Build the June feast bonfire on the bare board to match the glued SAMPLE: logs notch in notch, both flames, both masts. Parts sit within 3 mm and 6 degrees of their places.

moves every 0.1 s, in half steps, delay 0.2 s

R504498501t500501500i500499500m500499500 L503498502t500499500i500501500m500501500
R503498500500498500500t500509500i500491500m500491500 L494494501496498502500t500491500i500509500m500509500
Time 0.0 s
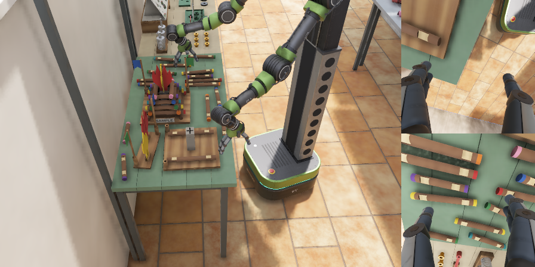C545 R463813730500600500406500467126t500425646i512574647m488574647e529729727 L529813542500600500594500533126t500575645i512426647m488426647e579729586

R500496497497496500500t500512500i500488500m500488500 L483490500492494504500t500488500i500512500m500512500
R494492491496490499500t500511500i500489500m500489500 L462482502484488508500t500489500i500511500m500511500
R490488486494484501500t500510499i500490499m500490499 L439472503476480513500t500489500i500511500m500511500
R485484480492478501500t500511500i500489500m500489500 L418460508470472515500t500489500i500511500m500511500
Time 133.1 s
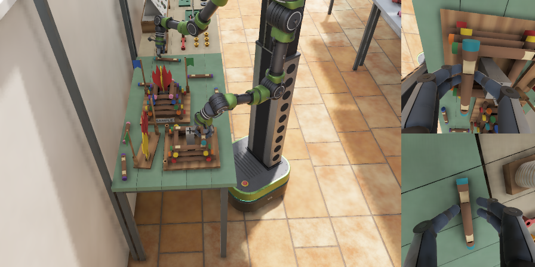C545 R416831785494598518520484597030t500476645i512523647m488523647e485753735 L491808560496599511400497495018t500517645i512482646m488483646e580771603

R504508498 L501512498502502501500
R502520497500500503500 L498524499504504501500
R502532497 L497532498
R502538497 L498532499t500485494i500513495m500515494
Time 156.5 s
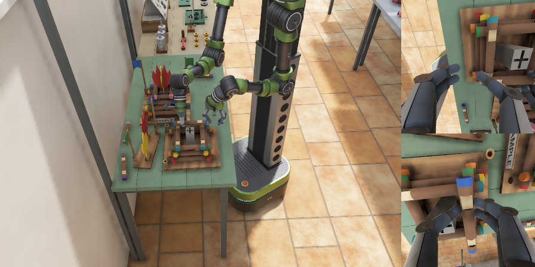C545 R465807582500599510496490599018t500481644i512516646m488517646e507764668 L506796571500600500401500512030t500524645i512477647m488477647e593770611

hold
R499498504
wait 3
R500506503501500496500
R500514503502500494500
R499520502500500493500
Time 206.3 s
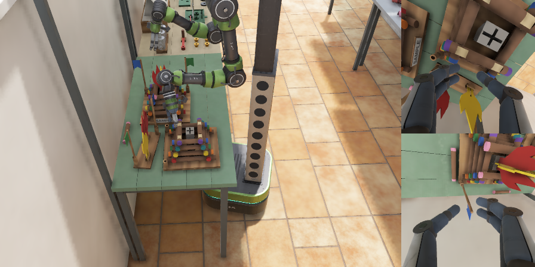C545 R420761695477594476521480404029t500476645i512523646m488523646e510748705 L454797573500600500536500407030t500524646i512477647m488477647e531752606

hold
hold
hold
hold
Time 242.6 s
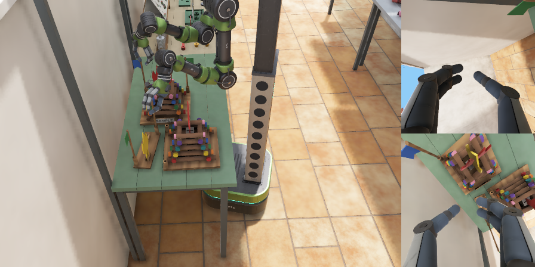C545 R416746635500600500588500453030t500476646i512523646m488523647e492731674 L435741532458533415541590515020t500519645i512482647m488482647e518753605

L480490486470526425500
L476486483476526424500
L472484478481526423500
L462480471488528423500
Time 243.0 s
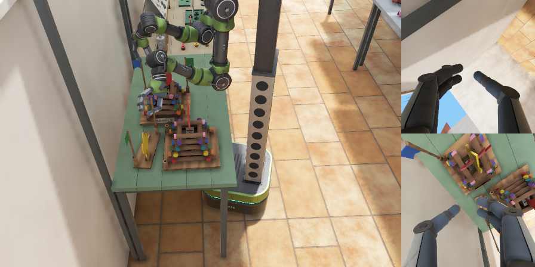C545 R416746635500600500588500453030t500476646i512523646m488523647e492731674 L431739529459536416577563489020t500519645i512482647m488482647e510753602

L451476462498530423500
L432470447513536430500
L418464436526542440500
L414462431532544459500
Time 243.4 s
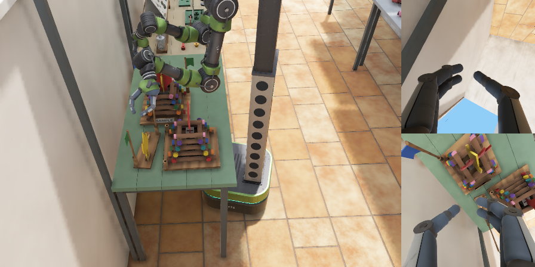C545 R417746635500600500588500453030t500476646i512523646m488523647e492731674 L424736524464549421593527474020t500519645i512482647m488482647e499752598

L422464437530542475500
L442470451519530487500
L460478467
L480486486503506500500
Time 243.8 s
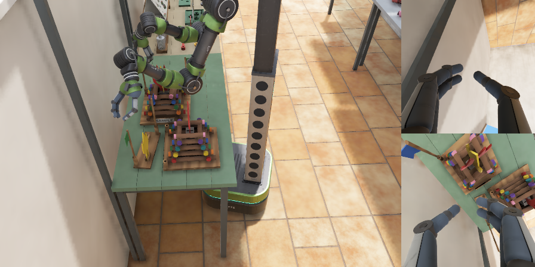C545 R416746635500600500588500453030t500476646i512523646m488523647e492731674 L409731512461571441588511454020t500519645i512482647m488482647e478744585

L493492495
hold
hold
hold
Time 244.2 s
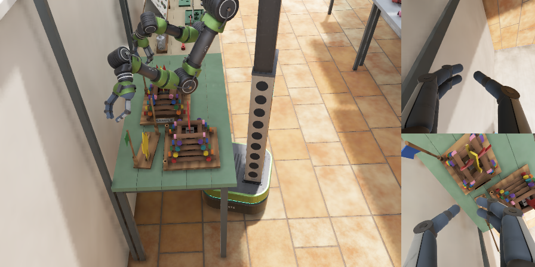C545 R417746636500600500588500453030t500476646i512523646m488523647e492731674 L405729509459573445586511450020t500519645i512482647m488482647e472740581

hold
L503498502
hold
hold
B500497500
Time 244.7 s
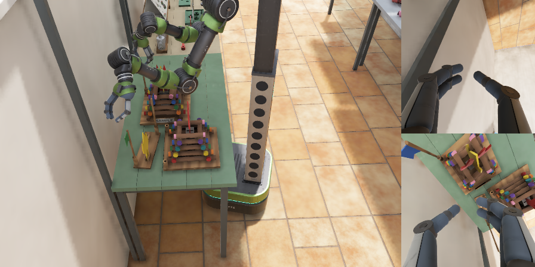C545 R416746635500600500588500453030t500476646i512523646m488523647e492731674 L405729509459573445586511450020t500519645i512482647m488482647e472740581

B499487500
B499473500
B498459500
B498449500
B497442500
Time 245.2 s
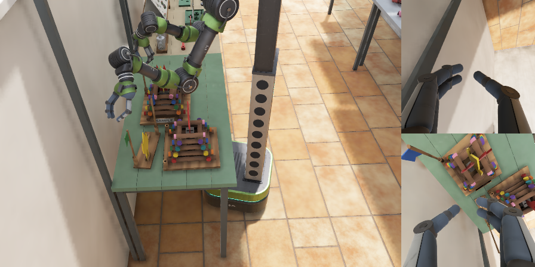C545 R417746639500600501588500453030t500476646i512523646m488523647e494731679 L406730512459573445586511450020t500519645i512482647m488482647e474740586

B498439500
B498440500
L500504490500500500500 B498445501
B497454501
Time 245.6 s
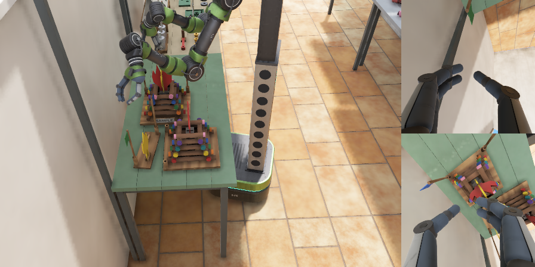C545 R425746665500600500588500453030t500476646i512523646m488523647e501732703 L413728539459573445586511450020t500519645i512482647m488482647e480740609

B498465500
B499478500
hold
hold
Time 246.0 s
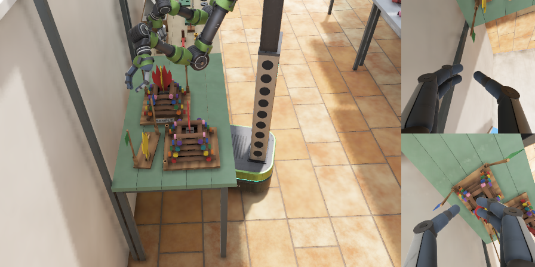C545 R431746685500600499588500453030t500476646i512523646m488523647e506731724 L419729559459572444586511450020t500519645i512482647m488482647e487740630

hold
hold
hold
hold
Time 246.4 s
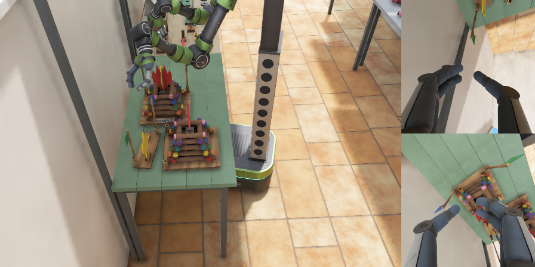C545 R430746685500600500588500453030t500476646i512523646m488523647e506731724 L419729558459573445586511450020t500519645i512482647m488482647e487740630

hold
hold
hold
hold
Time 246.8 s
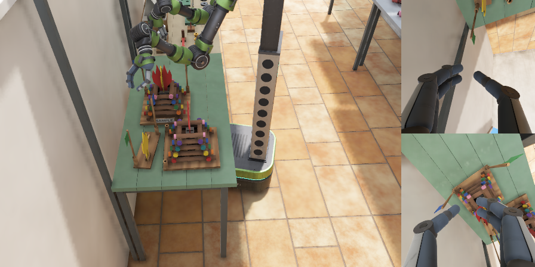C545 R431746686500600500588500453030t500476646i512523646m488523647e506731724 L419729559459573445586511450020t500519645i512482647m488482647e487740631

hold
hold
L504498505t500501501i500499500
L504510505t500506501i500494500m500495500
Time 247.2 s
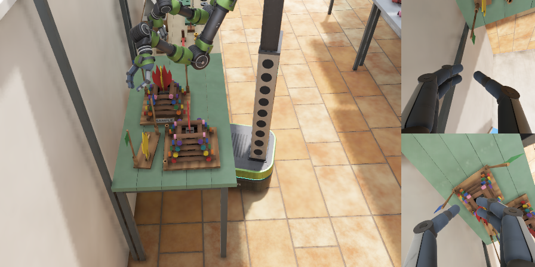C545 R430746685500600500588500453030t500476646i512523646m488523647e506731724 L419729558459573445586511450020t500519645i512482647m488482647e487740631

L503526502501498498500t500506500
L504552501505494496500
L503574500512490494500
L502598501516484492500
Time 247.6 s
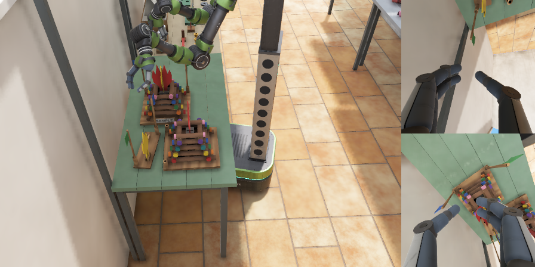C545 R431746685500600500588500453030t500476646i512523646m488523647e506731724 L419731559460573445586510451027t500523646i512478647m488479647e488741631

L502612501520482489500
L503620502521482491500
L503622502525482493500
L503622502526482494500
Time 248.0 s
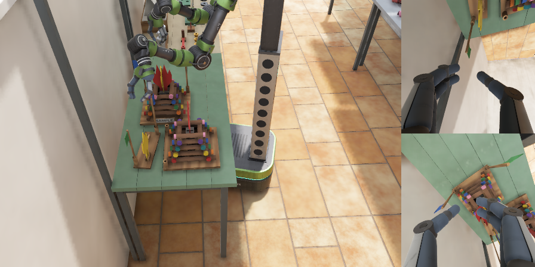C545 R431746685500600500588500453030t500476646i512523646m488523647e506731724 L419747558468579448591510459031t500525645i512477647m488477647e489741632

L502620501526480494500
L503608500523480495500
L503592500522480493500t500497500i500503500m500502500
L502564501517484493500t500495499i500504499m500505499
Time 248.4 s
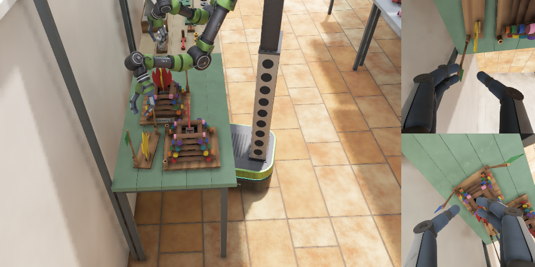C545 R431746685500600500588500453030t500476646i512523646m488523647e506731724 L419770559477588458595511471031t500525645i512476647m488477647e488740630

L502538501511488491500t500498500i500502500m500502500
L503522502507492493500t500495499i500505499m500506499
L503518502t500501501i500500501m500499500
L503512502502498497500i500499500m500499500
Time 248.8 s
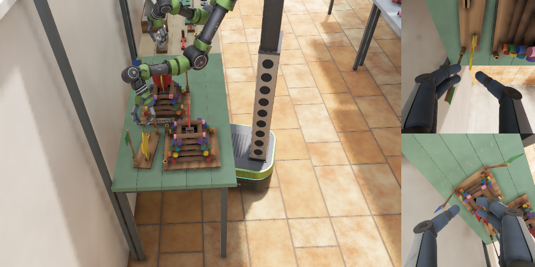C545 R430746685500600500588500453030t500476646i512523646m488523647e506731724 L419784559485593466598509482025t500522645i512479646m488480647e484737626

hold
L503498502500500500500t500501500
hold
hold
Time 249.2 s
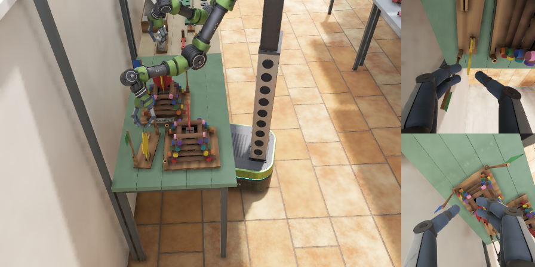C545 R431746685500600500588500453030t500476646i512523646m488523647e506731724 L419786559488594467599507485025t500522646i512479647m488480647e483736625

hold
hold
L502510501
L502524501500498500500
L500544500
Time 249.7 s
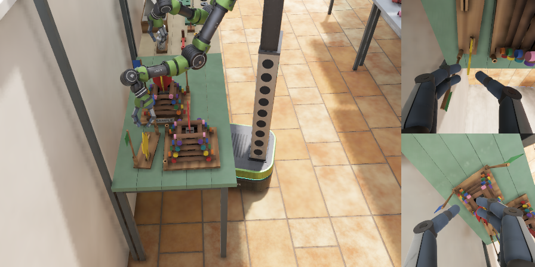C545 R431746685500600500588500453030t500476646i512523646m488523647e506731724 L419786559488594467599507485026t500522645i512479646m488479647e483736625

L499562502
L499582502
L500594503t500496500i500504500m500504500
L503594502t500495500i500505500m500505500
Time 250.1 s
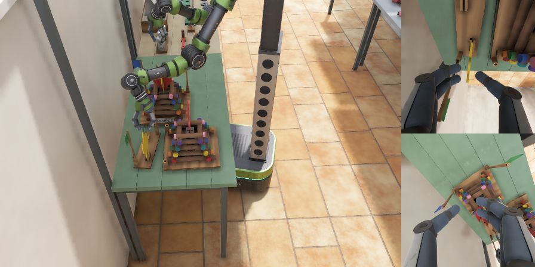C545 R431746685500600500588500453030t500476646i512523646m488523647e506731724 L419793559489594467599507485026t500522645i512479646m488479647e482735625

L503582502t500495500m500505500
L503562502t500495500i500505500m500505500
L503542502t500495500i500505500m500505500
L503522502t500495500i500505500m500505500
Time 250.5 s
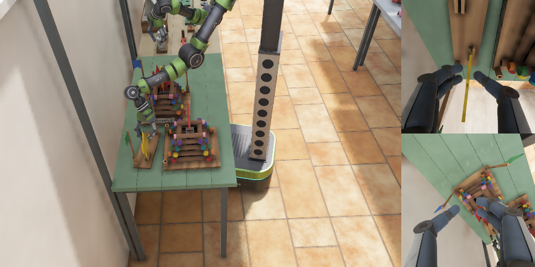C545 R430746685500600500588500453030t500476646i512523646m488523647e506731724 L418810558489594467599507486018t500518645i512483646m488483647e479733623

Lt500495500i500505500m500505500
Lt500495500i500505500m500505500
Lt500495500i500505500m500505500
Lt500495500i500505500m500506500
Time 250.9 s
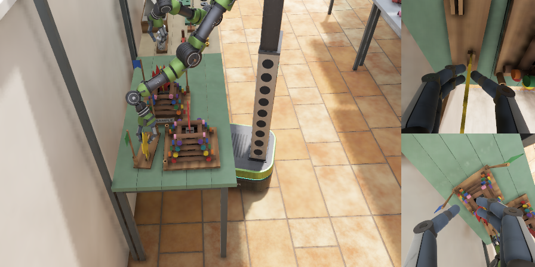C545 R431746685500600500588500453030t500476646i512523646m488523647e506731724 L418816558488594467599507485005t500512646i512489647m488489647e477731622

L503494502t500496498i500503499m500504498
L503484502t500487493i500509495m500510495
L503468502t500480488i500515492m500516491
L504442501t500478487i500517491m500518491
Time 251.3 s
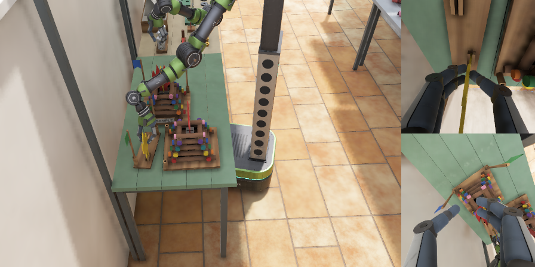C545 R431746685500600500588500453030t500476646i512523646m488523647e506731724 L418816559488594467599507485001t500510646i512491647m488492648e477731622

L506420502500504500500i500517492m500518491
L515394503500516500500
L524378505500530500500t500480489
L540370506500542503500
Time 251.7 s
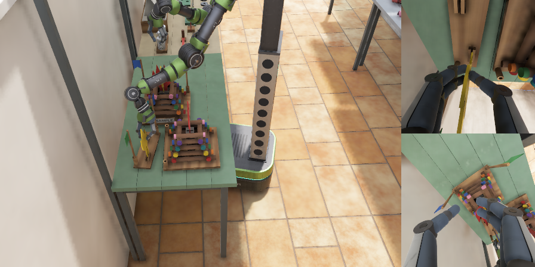C545 R430746685500600500588500453030t500476646i512523646m488523647e506731724 L419808559488594467599507485000t500508644i512492646m488492647e480734624

L553370508500552503500
L567374509500558500500
L576378510500564500500
L585386511500568500500
